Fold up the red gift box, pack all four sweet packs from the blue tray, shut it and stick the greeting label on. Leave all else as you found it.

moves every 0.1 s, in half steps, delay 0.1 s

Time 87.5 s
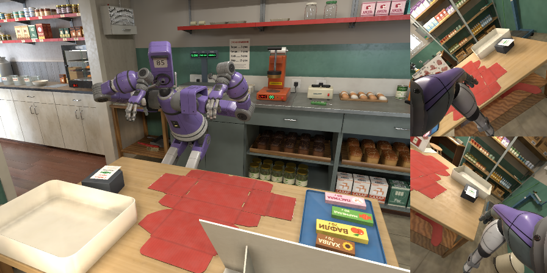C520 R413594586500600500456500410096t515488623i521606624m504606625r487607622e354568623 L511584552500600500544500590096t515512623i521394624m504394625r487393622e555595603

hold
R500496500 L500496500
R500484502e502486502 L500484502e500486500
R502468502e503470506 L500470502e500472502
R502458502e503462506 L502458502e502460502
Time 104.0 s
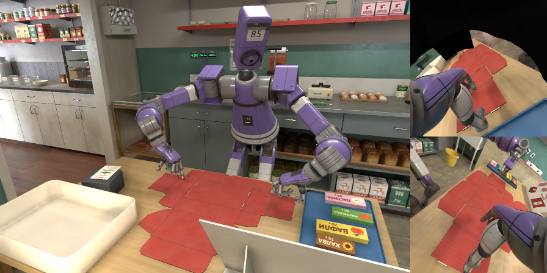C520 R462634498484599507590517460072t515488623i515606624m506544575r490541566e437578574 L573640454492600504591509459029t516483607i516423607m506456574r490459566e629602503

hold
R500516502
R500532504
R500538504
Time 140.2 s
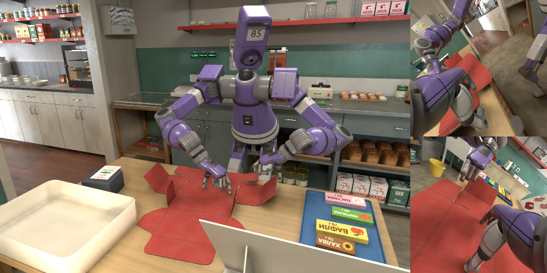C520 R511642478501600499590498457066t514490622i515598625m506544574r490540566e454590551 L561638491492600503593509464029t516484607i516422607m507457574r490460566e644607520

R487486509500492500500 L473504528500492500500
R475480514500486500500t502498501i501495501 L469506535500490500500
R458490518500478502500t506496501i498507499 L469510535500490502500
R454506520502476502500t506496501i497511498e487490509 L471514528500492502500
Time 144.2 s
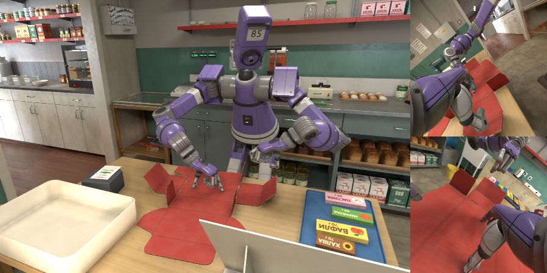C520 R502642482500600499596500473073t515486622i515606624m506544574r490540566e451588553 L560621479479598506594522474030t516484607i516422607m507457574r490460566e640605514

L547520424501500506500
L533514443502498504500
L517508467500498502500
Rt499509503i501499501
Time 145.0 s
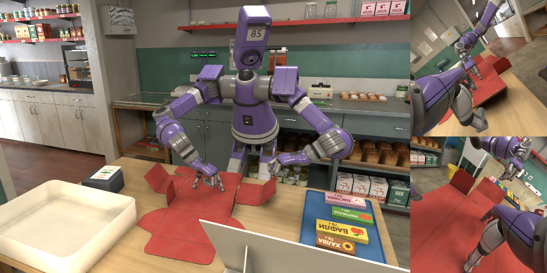C520 R501643482500600499596500473073t515488623i515607623m506544574r490540566e451588553 L569624465474596507593527474030t516484607i516422607m506457574r490460566e638604511

hold
R500526502502500498500i500497501 L498504498
hold
hold
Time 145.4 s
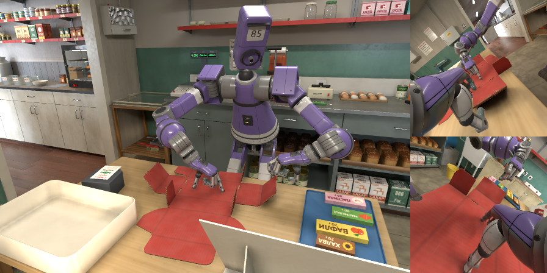C520 R501643482500600500596500473073t515487623i515606623m506544574r490540566e451588553 L568625465474596507593526474030t516484607i516422607m507457574r490460566e638604511

hold
L492510501t501496499i501504500
L484522503t501490499i501510500
L480528502t500498500i500502500
Ri501496502 L478530502t500495499i500504499m500500498r500500498
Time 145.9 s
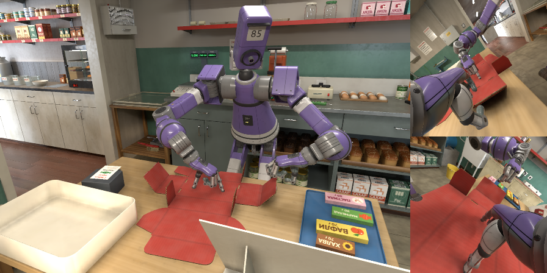C520 R502643482500600500596500473073t515487623i515606623m506544574r490540566e451588553 L566628465474596507593526474020t517478606i517429607m506457574r490460566e637606512

Rt500510503 L478530504t500499500i500503500m500499500r499500500
L480530504r500500501
Rt499510503 L480528502t500498501i500503501m500500501r500500501
L482526502t500499500i500501500
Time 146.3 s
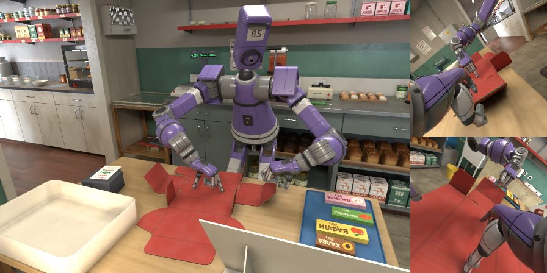C520 R502642482500600500596500473072t515487623i515605624m506544574r490540566e451588553 L561634467474596507593527474017t516476606i517432607m507456574r490460566e634609513

Rt499511503i500497501 L490516501t501496499i501505499m500500498r500500498
Lt501499500i500501500m499500500r500500499
Lt500499500i500502500
Li500498501m500500501r500500501
Lt500498500i500502500
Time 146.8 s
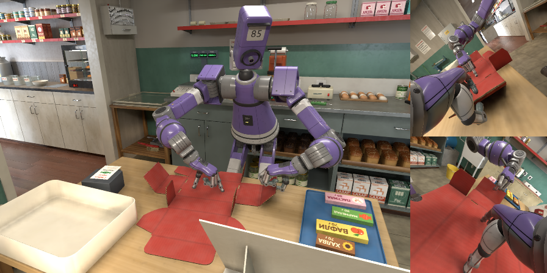C520 R502642482500600500596500473072t515487623i515605624m506544574r490540566e451588553 L560636467474596507593526474013t517473606i518434608m506456574r490460566e634610513

Lt500495500i500505500
Rt499512503
Ri500498501 Lt501496500i501505500
Li501505500
Lt500498500i500505500
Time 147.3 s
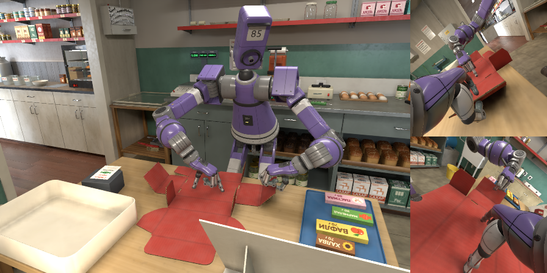C520 R502642482500600500596500473073t515487623i515606624m506544574r490540566e451588553 L560636467474596507593526474005t517469606i518440608m506456574r490460566e634610513

Rt500512503 Lt500497500i500505500
Lt500497500i501505500
Lt500496500i501505500
Ri501496501 Lt500496500
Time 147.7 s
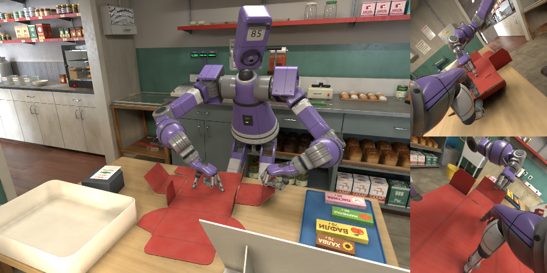C520 R501643482500600500596500473072t515488623i515607623m506544574r490540566e451588553 L560636467474596507593526474000t518466607i519446608m506456574r490460566e634610513

Lt500499499i500502499
Ri501495502 Lt501495496i501506496m500500498r500500498
Lt501490493i502510493m500500497r500500497
Lt501489494i502511493m500500497r500500497
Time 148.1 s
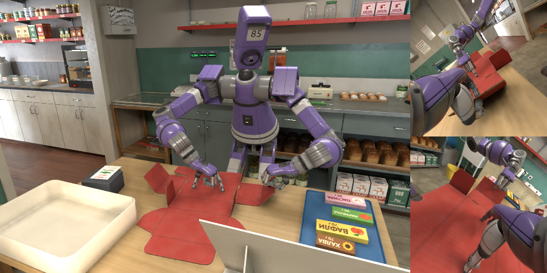C520 R501642482500600500596500473073t515488623i515607623m506544574r490540566e451588553 L560636467474596507593527474000t518465606i519447608m506456573r490460565e634610513

Lt501488494i502512493m500500497r500500497
Lm500500497r500500497
Ri500495502 L498500498500500496500m500500497r500500497
L484496503497500486500m500500497r500499497
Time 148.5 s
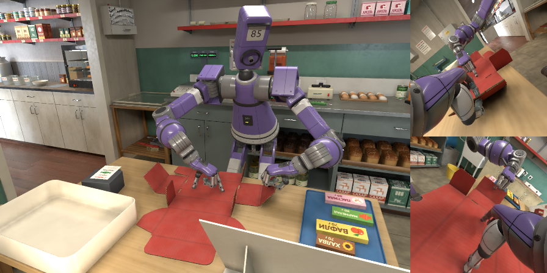C520 R501642482500600500596500473072t515487623i515606624m506544574r490540566e451588553 L560636467474596507593527475000t518464606i520447608m506456569r490460561e633610513

L469488507492502473500
L461476510491502465500m500500497r500499497
L457466510491500465500
L457456510493500471500i501508494m500500497r500499498
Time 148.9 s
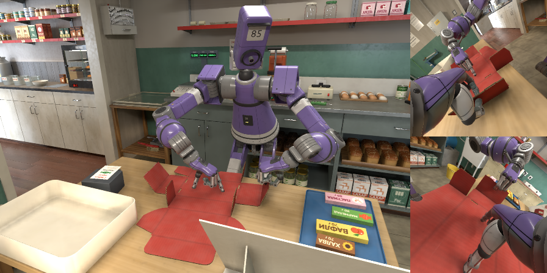C520 R502642482500600500596500473073t515487623i515606624m506544574r490540566e451588553 L554632469494600502596506473000t518465606i520450607m506455567r490458557e628606506

Rt499513504i500494502 L457450510492500477500m500500497
L457452508494498481500r500499499
L455454510495498484500t502487492i501506495m500501498
L451460510497500486500
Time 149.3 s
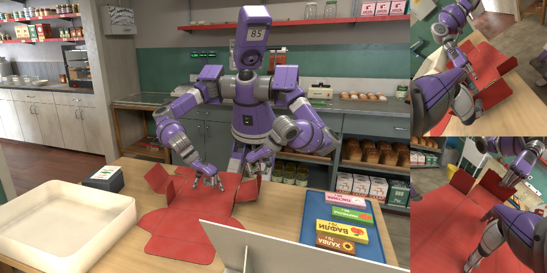C520 R502642482500600500596500473072t515488623i515606624m506544574r490540566e451588553 L546622471511599497596488474000t517465607i520451607m506454563r490457556e617601497

L447466511497500488500i501507495
Ri501495502 L443474513497500488500e444470471
L440482515497500486500e446466473
L440490515497500488500
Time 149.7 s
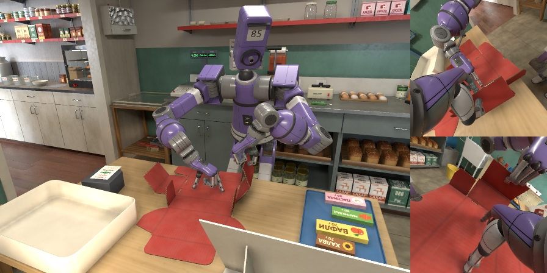C520 R502642482500600500596500473072t515488623i515606624m506544574r490540566e451589553 L535615474522597494594477474000t518465606i520450607m506455562r490457555e605595491

L440496515497500488500e443474485
L447500513497500490500e453472488
L457504510499500494500e465480493
Rt500513503 L476506504
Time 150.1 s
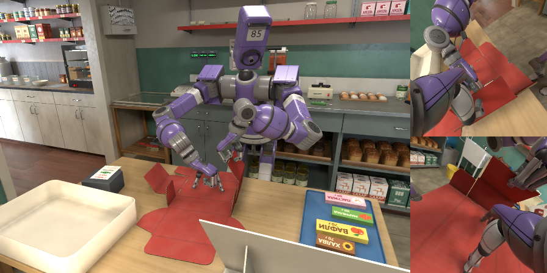C520 R501642482500600500596500473072t515488623i515606624m506544574r490540566e451588553 L524613477531595491591468475000t518465606i520450607m506455562r490457555e594589489

hold
L498502498
hold
Rt500515503 L500502498t501490495i500506496
